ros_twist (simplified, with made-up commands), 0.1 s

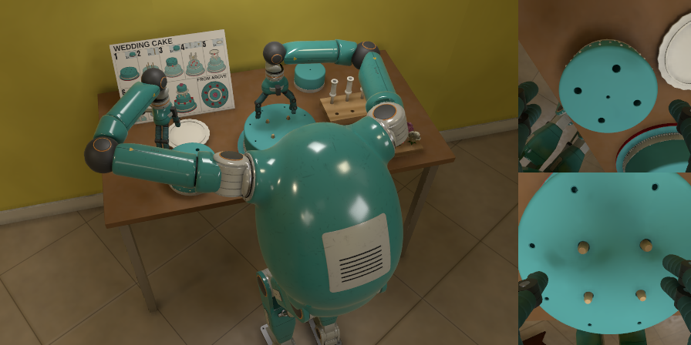R 460 -54 874, -7 -1 -100, -12 -99 1, 107, tips 0 -63 146, 12 61 147, -12 62 147. L 437 320 907, -4 -7 -100, 84 -55 0, 121, tips 0 70 145, 12 -69 147, -12 -69 147. Base. Camera -763 486 2104, 61 -24 -76, -37 -93 0

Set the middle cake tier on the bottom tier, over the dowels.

right_twist: {linear: {x: -0.015, y: 0.136, z: -0.006}, angular: {x: 0.03, y: 0.12, z: -0.67}}
right_gripper: {position: 0.108}
right_thumb: {thumb_x: 0.000, thumb_y: 0.000, thumb_z: 0.000}
right_index: {index_x: 0.000, index_y: 0.000, index_z: 0.000}
right_middle: {middle_x: 0.000, middle_y: 0.000, middle_z: 0.000}
left_twist: {linear: {x: -0.017, y: 0.028, z: -0.049}, angular: {x: -0.09, y: 0.04, z: 0.37}}
left_gripper: {position: 0.121}
left_thumb: {thumb_x: 0.000, thumb_y: 0.000, thumb_z: 0.000}
left_index: {index_x: 0.000, index_y: 0.000, index_z: 0.000}
left_middle: {middle_x: 0.000, middle_y: 0.000, middle_z: 0.000}
cmd_vel: {linear: {x: 0.000, y: 0.000}, angular: {z: 0.00}}
